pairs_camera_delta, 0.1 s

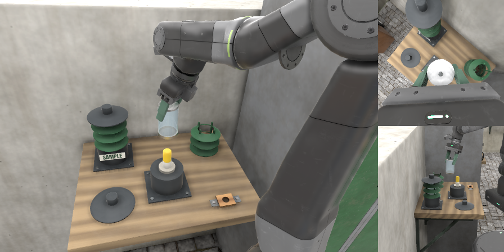R -59 -41 691, -35 65 67, 51 -46 72, 57. Camera 596, 6 -82 -56

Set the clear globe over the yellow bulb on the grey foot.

position x=+2 y=+30 z=-29 rotation rx=-0.2 ry=-5.9 rz=-4.2 grip=-4
